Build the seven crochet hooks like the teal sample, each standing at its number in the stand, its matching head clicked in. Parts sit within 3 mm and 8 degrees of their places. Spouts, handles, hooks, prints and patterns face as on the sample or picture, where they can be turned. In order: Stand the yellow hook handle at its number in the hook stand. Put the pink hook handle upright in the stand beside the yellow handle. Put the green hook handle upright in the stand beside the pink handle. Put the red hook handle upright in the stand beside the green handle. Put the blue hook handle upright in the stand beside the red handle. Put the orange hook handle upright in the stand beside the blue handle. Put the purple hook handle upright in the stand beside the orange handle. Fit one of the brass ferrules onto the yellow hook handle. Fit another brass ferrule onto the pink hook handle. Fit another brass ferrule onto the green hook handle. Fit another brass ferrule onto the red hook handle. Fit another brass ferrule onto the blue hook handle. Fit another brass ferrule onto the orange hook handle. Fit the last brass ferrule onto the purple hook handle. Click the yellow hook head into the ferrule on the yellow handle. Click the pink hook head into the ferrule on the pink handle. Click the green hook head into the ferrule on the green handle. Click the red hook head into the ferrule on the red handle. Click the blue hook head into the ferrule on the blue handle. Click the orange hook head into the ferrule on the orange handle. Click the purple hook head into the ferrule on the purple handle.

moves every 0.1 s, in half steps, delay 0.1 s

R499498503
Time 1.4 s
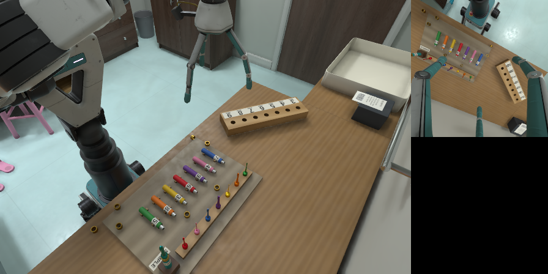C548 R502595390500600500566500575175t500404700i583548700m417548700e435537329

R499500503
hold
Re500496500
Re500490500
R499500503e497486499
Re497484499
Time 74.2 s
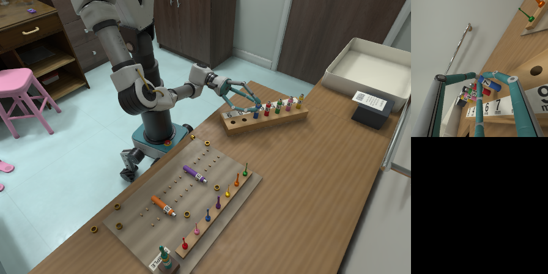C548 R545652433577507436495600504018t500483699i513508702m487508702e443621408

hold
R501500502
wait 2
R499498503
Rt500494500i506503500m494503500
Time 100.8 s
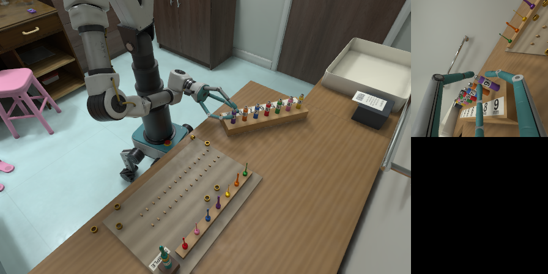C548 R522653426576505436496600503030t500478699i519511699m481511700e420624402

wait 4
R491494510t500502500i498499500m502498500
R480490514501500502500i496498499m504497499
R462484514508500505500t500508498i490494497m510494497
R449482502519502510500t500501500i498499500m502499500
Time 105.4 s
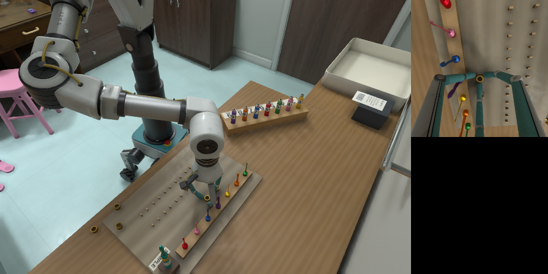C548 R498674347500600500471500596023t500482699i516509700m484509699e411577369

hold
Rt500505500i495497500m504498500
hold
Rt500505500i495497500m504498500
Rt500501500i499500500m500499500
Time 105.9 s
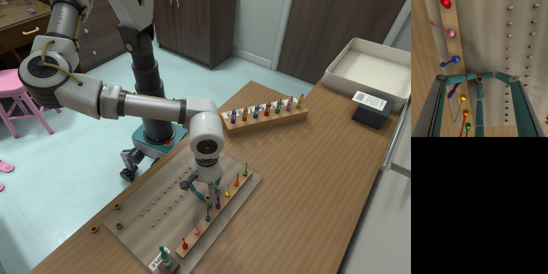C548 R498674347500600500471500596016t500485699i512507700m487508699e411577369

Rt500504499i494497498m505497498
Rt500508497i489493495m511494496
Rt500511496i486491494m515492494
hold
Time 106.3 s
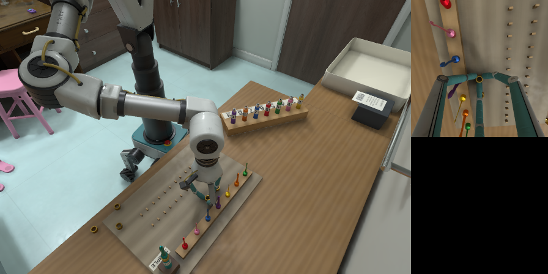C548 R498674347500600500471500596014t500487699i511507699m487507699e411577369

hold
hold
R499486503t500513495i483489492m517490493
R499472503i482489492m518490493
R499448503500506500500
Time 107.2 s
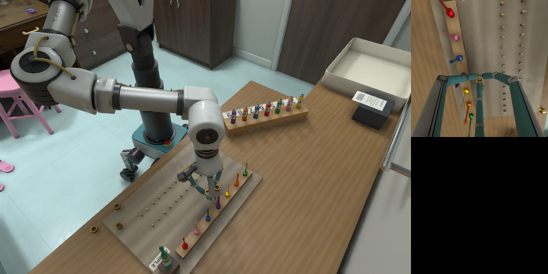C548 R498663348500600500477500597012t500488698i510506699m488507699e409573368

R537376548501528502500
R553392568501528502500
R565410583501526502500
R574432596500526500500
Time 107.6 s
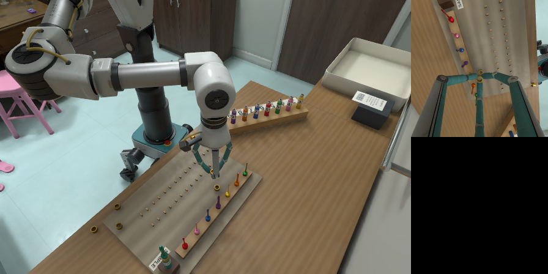C548 R503644354500600500492500600012t500488698i510506699m488507699e412569367

R581452604500528500500e578506510
R585470609500528500500e588510514
R588484611501528502500
R588494612500526500500
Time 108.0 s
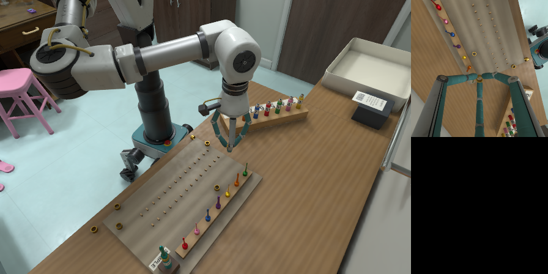C548 R516635370500600500507500600012t500488698i510506699m488507699e424570369

R588498612500526500500
R588498612500528500500
R588498612500528500500
R588500612501528497500
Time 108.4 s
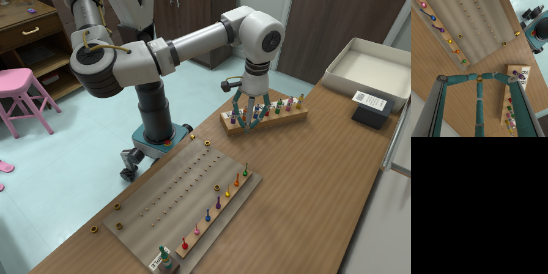C548 R530634388500600500523500597012t500488698i510506699m488507699e441573374

R588500612499528498500
R588500612499528498500e596508558
R588498612499526498500
R588498612499526498500
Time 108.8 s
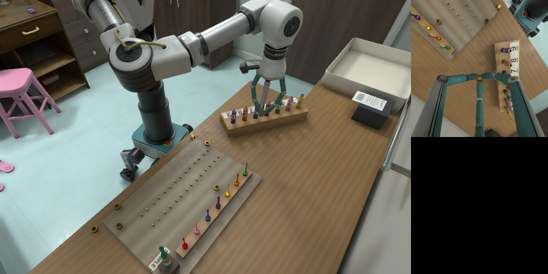C548 R545635407500600500538500592012t500488698i510506699m488507699e458576383

R586500613499526498500
R586500613500528500500
R588500612500528500500
R589498610499528498500
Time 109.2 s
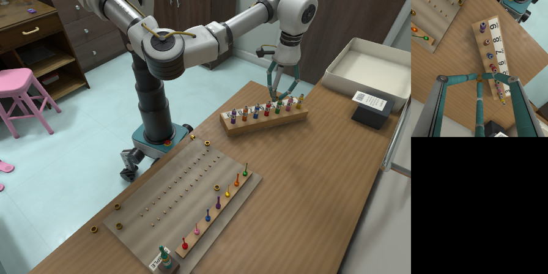C548 R560635425500600500552500586012t500488698i510506699m488507699e474576396

R591500607499526498500
R597504594499526498500
R600506576499526498500
R595510544499522498500
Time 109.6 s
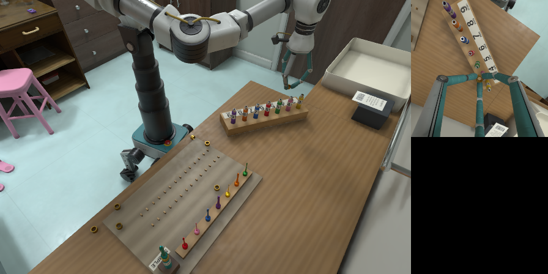C548 R575635443499600500565500576012t500488698i510506699m488507699e488575415

R583512516499518498500
R560510495499514498500
R538508486
R517502489499506496500
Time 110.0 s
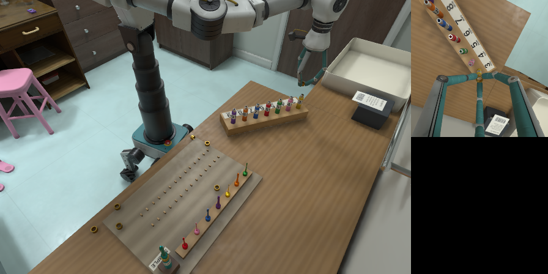C548 R590638448499600500573500568012t500488698i510506699m488507699e499568434

hold
R500498500
hold
hold
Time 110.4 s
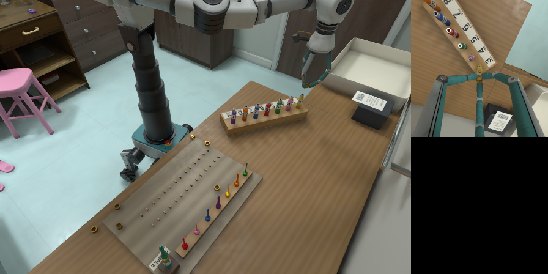C548 R592638447500600500575500567012t500488698i510506699m488507699e500567437

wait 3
R493498505
hold
hold
R497498503501500502500
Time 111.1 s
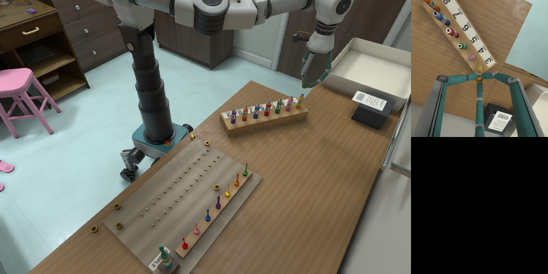C548 R592638447501600500575500567012t500488698i510506699m488507699e499568436

R497498503
hold
hold
hold
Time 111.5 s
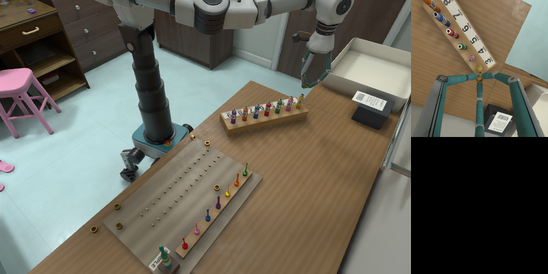C548 R592638447500600500575500567012t500488698i510506699m488507699e500567437

hold
Rt500512496i481488491
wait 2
R497510503t500516495i476486489m524487489
R494524502501500497500t500517494i475485488m526486488
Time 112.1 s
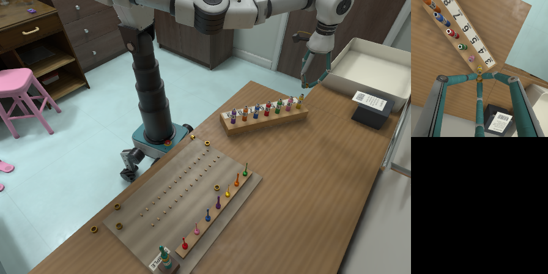C548 R592638447500600500575500567012t500488698i510506699m488507699e500567437

R492536503
R492540503503500497500
R494534502
R495526504e498506501
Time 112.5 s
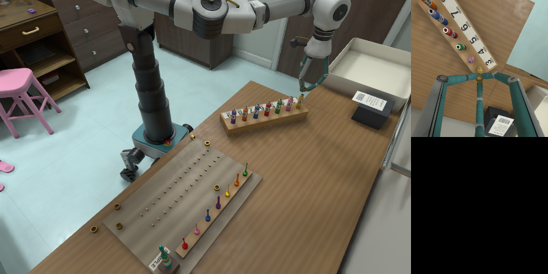C548 R591643447501600501575499566012t500488699i510506699m489507699e498571436

R497514503502500499500
R499506503
R501504502
R501504502
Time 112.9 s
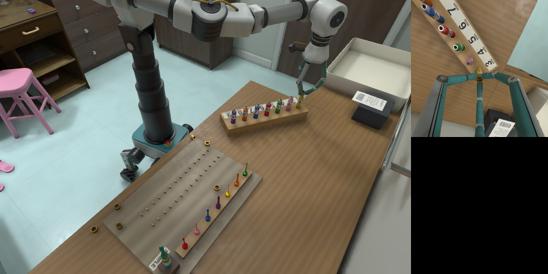C548 R591647447501600502575497566012t500488699i510506699m489507699e498572435

R499504503
R499506503
R497508503
R497510503
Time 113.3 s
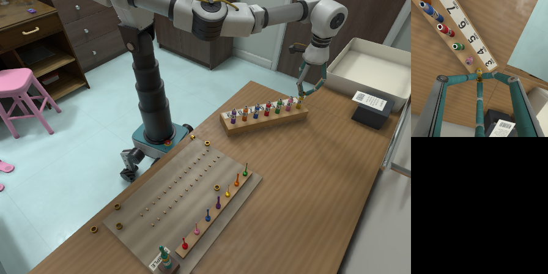C548 R592648447501600503575497566012t500488699i510506699m489507699e498572436

hold
hold
Ri474486488m524485489
hold
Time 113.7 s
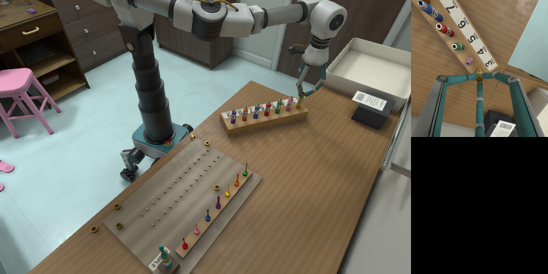C548 R592649447502600502575497566012t500488699i510506699m489507698e498572437

hold
R497508503t500519493i472484486m527484487
R497512503t500520492m528484486
R496516501
R496516501
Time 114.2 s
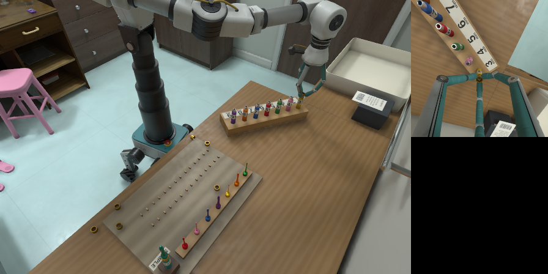C548 R592649447502600502575497566011t500488699i510506699m489507698e498572437

R496516501
R496514501
R497512503
hold
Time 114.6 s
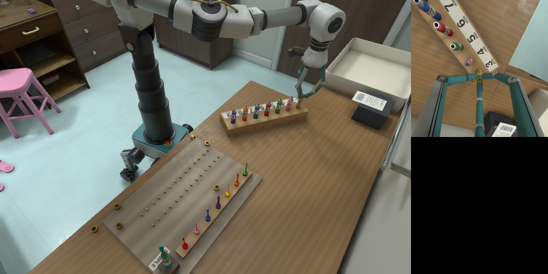C548 R592651447502600503575497566011t500488698i510506699m489507698e498573437

hold
hold
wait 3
R496504501t500517494i473485487m525485488
R496498501500508500500t500516494i475486488m523486489
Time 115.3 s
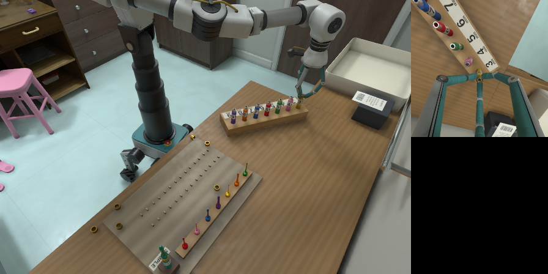C548 R592651447502600502575497566011t500488698i510506699m489507698e498573438

R497498503500542500500t500515495i476487489m522486490
R497498503500580500500t500513496i479489491m519488492
R497500503500610500500
R497500503500618500500
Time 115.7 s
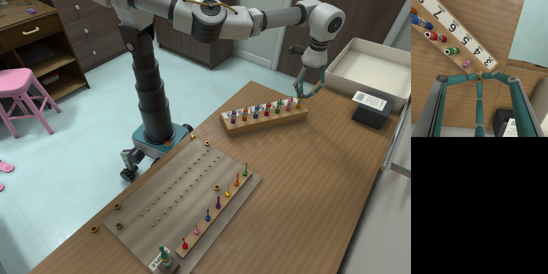C548 R592651447502600502589497545012t500487699i510506699m489507698e498574437

R497500503500588500500
R497500503500550500500
hold
hold
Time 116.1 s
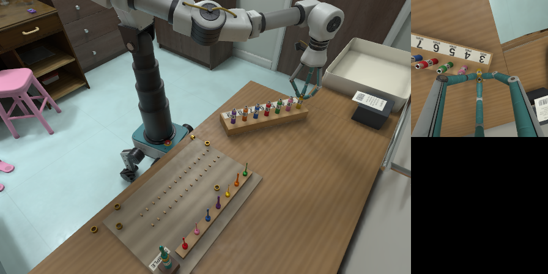C548 R592651447503600501600497500012t500487699i510506699m489507698e497576438

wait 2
Rt500507498i489494496m510494496
R496498501t500501500i500500501m500500501
Rt500499500i501500500m499500500
Rt500498500i501501500m499500500
R497498503t500498500i501501499m499501499
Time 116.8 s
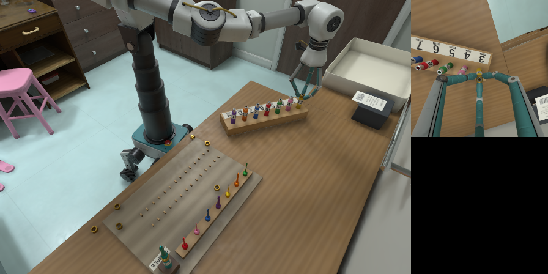C548 R592651447503600501600497499015t500486699i512507700m487508699e497576437

Rt500498500i502501500m499501500
Ri501501500m499501500
Rt500499500i503501500
Rt500499500m499501500
Rt500498500i502501500
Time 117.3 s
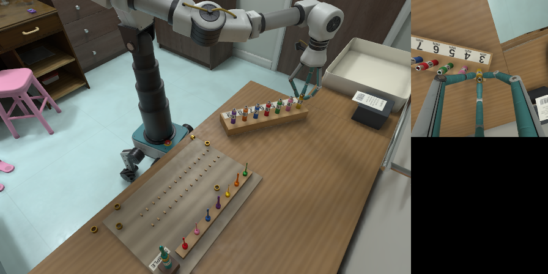C548 R591651447503600501600497499020t500483699i514508699m486509699e497577437

R499490503m499500500
R499480503
R490466495e498488477
R477456483500502500500
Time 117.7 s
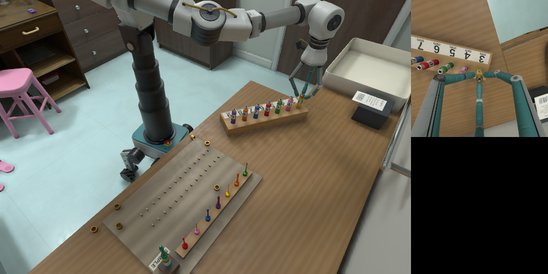C548 R592650447503600501600497499023t500482699i516509699m485509699e497576437

R452460462501504502500
R426476438501506502500
R405494420501506502500
R392508410501506502500
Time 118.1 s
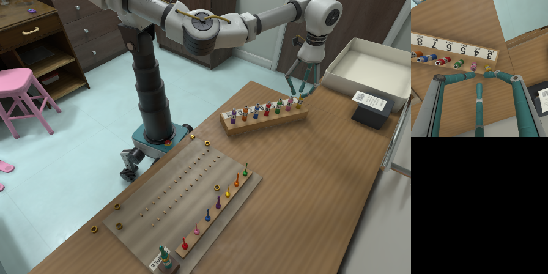C548 R584644440503600501600497497023t500482699i516509699m484509699e493578425

R390512409501506502500e405540388
R390516409499508503500e404532397
R391516408499508503500
R391516408499508503500
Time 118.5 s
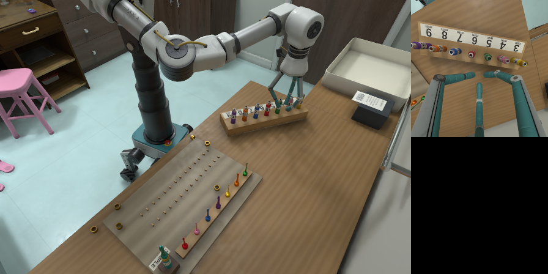C548 R566646424503600500600497493023t500482699i516509699m484509699e477585405

R392516410501506502500
R392516410501506502500
R391516408501506502500
R391518408499508503500
